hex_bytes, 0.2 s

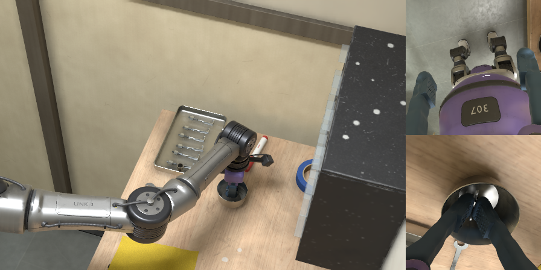R 139 1431 1048, 0 100 0, -11 0 -99, 1. L -513 1201 1161, 0 100 0, 96 0 -28, 100. Camera 2342, 3 76 65, 100 -4 0

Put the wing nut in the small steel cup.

7FE7FA801800800800D5D800800800800800800000
